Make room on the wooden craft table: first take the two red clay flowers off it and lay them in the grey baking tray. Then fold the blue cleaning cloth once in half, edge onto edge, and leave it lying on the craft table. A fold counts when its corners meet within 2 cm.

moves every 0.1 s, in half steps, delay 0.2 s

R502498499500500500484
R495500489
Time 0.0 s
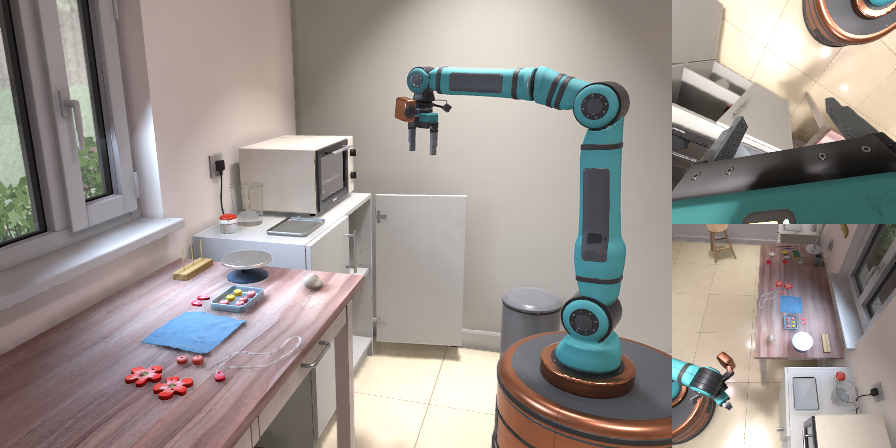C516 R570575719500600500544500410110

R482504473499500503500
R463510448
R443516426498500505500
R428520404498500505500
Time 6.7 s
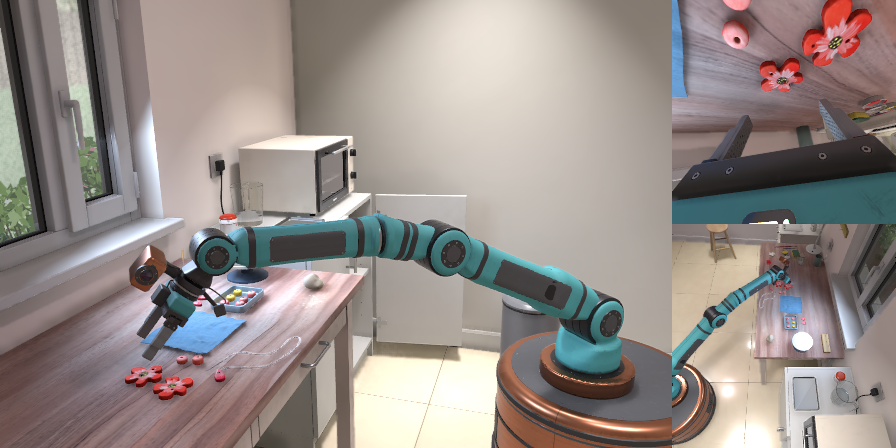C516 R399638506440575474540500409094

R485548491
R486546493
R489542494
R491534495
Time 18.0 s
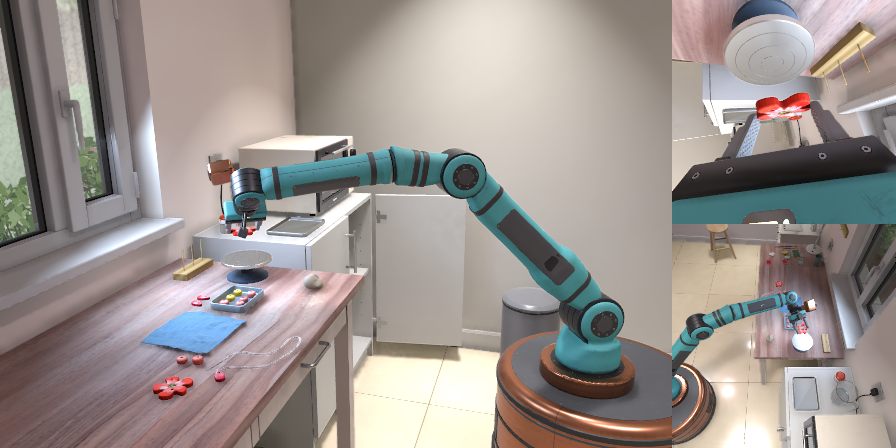C516 R430615646481566573403499476071

R558498645501554497500
R559496647500552500500
R559496649500550500500
R558498651500546500500
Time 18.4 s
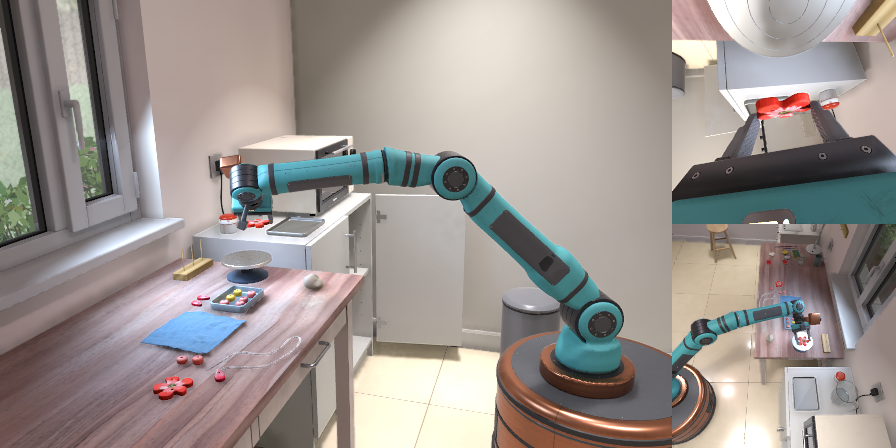C516 R438616668502566575400500503071

R558498651499538498500
R556500650501530497500
R555506648502520499500
R552516647
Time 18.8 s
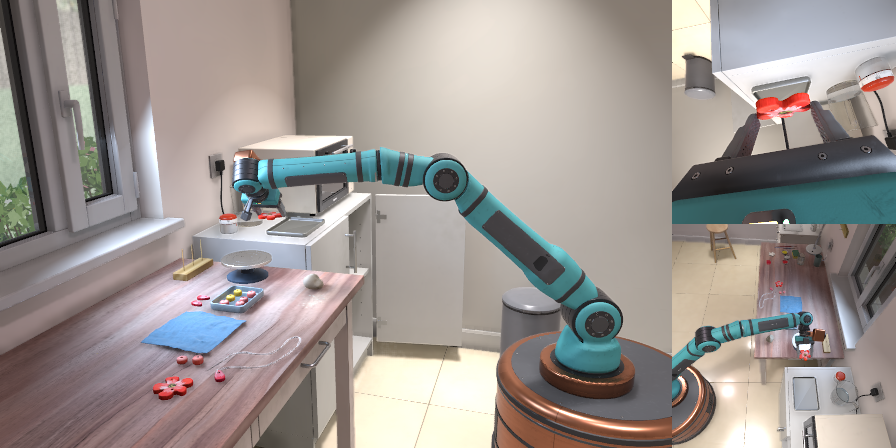C516 R447616691520566572404500526071

R547528641
R545538629
R537542606
R532546587
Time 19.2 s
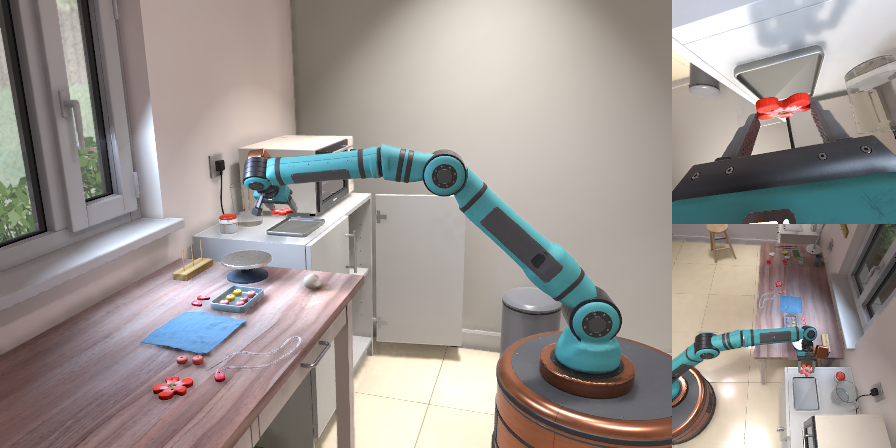C516 R454619713525565571406500533071

R525540565
R517532547
R511518528
R507508512
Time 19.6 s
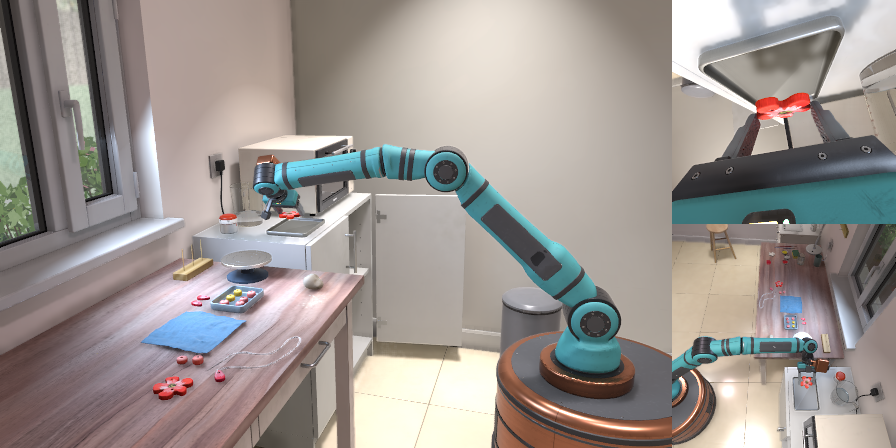C516 R459626727525565572406500533071

hold
hold
hold
R502496499
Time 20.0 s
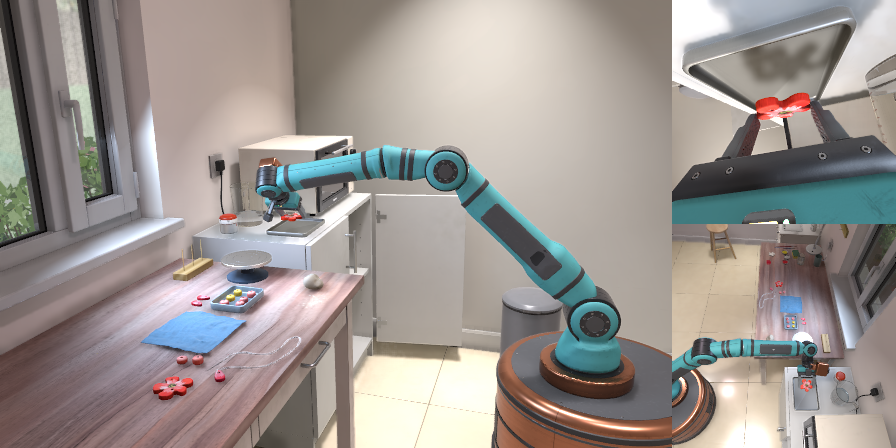C516 R460628729525565572406500533071

hold
hold
hold
R501494497
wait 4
R501498497
R501502497
R500508496
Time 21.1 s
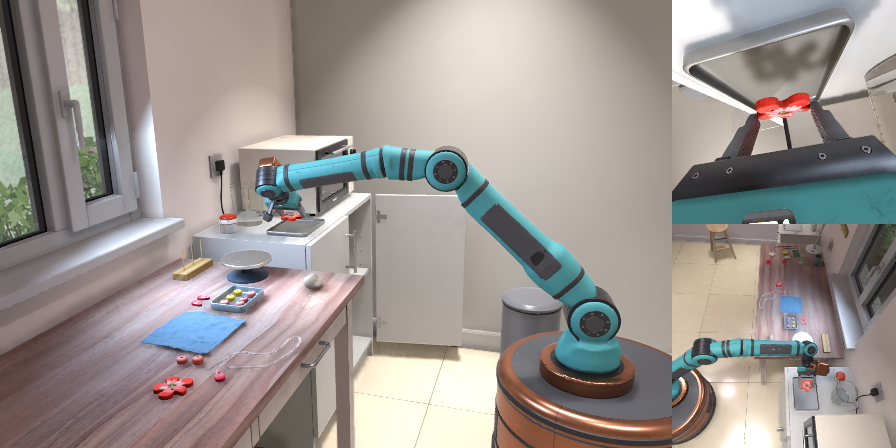C516 R460628729525565572406500533071

R500510494
R501512493
R501512493
R501512493
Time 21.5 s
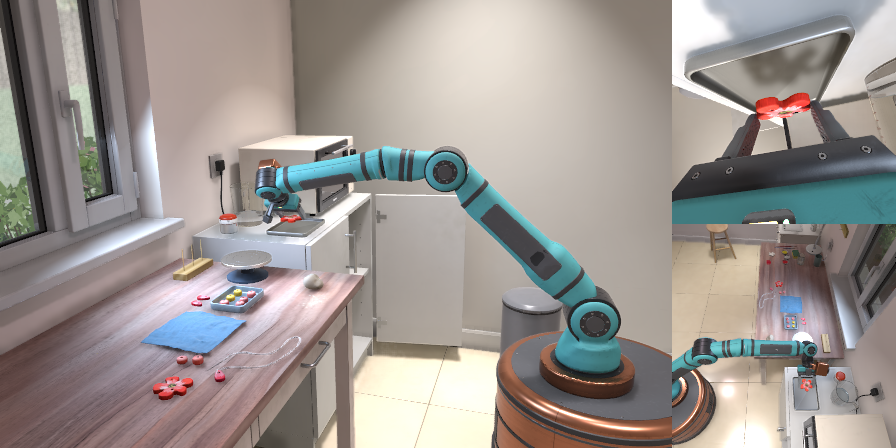C516 R459629728525565572406500533071

R500510494
R500510494
R500512494
R501512493
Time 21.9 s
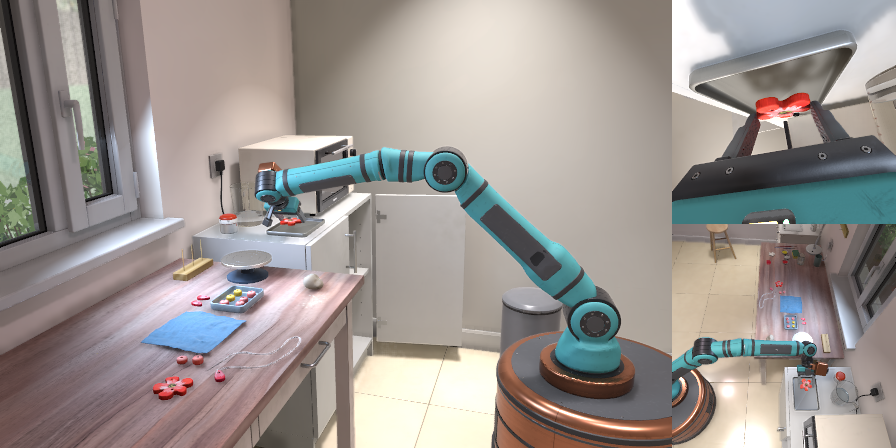C516 R459632728525565572406500533071

R502512495
R502512495
R501512497
R502512499
